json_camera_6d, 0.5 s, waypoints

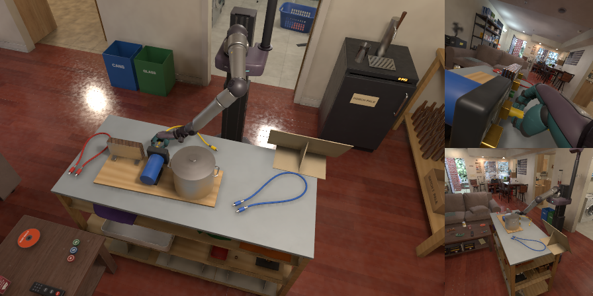R -373 2 1668, -51 74 43, -86 -47 -21, 14, tips 14 32 124, 24 61 125, 7 62 125, -10 43 56, -22 42 51. Base. Camera 1325, 4 -66 -75
{"arm": {"position": [-0.373, 0.002, 1.668], "rotation": [-0.045, 0.479, -0.877, -0.856, -0.471, -0.213], "gripper": 0.014, "thumb": [0.014, 0.032, 0.124], "index": [0.024, 0.061, 0.125], "middle": [0.007, 0.062, 0.125], "ring": [-0.010, 0.043, 0.056], "little": [-0.022, 0.042, 0.051]}, "base": [0.000, 0.000, 0.000]}

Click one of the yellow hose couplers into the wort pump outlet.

{"arm": {"position": [-0.372, 0.001, 1.670], "rotation": [-0.044, 0.481, -0.876, -0.856, -0.470, -0.215], "gripper": 0.027, "thumb": [0.014, 0.023, 0.124], "index": [0.024, 0.070, 0.126], "middle": [0.008, 0.071, 0.125], "ring": [-0.010, 0.042, 0.058], "little": [-0.022, 0.041, 0.053]}, "base": [0.000, 0.001, -0.001]}
